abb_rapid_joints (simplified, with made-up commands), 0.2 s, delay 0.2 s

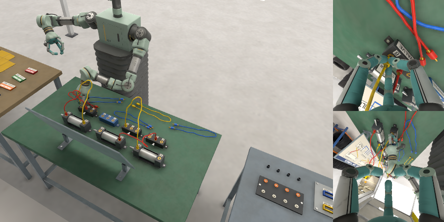R joints 58 72 -37 128 -94 76 56, 416 -211 351, 31 70 -64, -91 41 0, 28, tips 0 -22 133, 19 11 132, -18 11 132. L joints 45 9 -58 100 69 -123 91, 521 -11 68, 39 -9 -92, -89 23 -40, 8, tips 0 8 144, 10 -4 145, -14 -8 145. Torso joints 435. Base. Camera 1329 1013 1234, -64 -28 -71, -46 89 6
T_ROB_R: MoveAbsJ [58.3,72.2,-37.2,128.3,-93.9,75.9,55.8], v10, fine, tool0;
T_ROB_R: g_MoveTo 27.6;
T_ROB_R: Set_thumb [0.0,-22.1,132.8];
T_ROB_R: Set_index [19.2,10.9,132.5];
T_ROB_R: Set_middle [-18.5,10.5,132.3];
T_ROB_L: MoveAbsJ [45.1,9.2,-58.2,100.5,69.0,-122.7,91.3], v10, fine, tool0;
T_ROB_L: g_MoveTo 7.8;
T_ROB_L: Set_thumb [0.0,8.2,143.8];
T_ROB_L: Set_index [10.5,-4.4,145.3];
T_ROB_L: Set_middle [-14.0,-8.1,145.5];
Set_torso [434.9];
Set_base [0.0,0.0,0.0];

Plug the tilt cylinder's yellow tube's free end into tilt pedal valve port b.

T_ROB_R: MoveAbsJ [58.4,72.1,-37.2,128.2,-94.0,76.0,55.7], v10, fine, tool0;
T_ROB_R: g_MoveTo 28.1;
T_ROB_R: Set_thumb [0.0,-21.9,132.1];
T_ROB_R: Set_index [19.3,10.9,132.4];
T_ROB_R: Set_middle [-18.2,11.0,132.6];
T_ROB_L: MoveAbsJ [43.9,9.4,-58.8,99.2,66.3,-119.3,89.0], v40, fine, tool0;
T_ROB_L: g_MoveTo 23.4;
T_ROB_L: Set_thumb [0.0,-13.5,128.4];
T_ROB_L: Set_index [-20.9,12.0,118.3];
T_ROB_L: Set_middle [18.8,10.9,119.6];
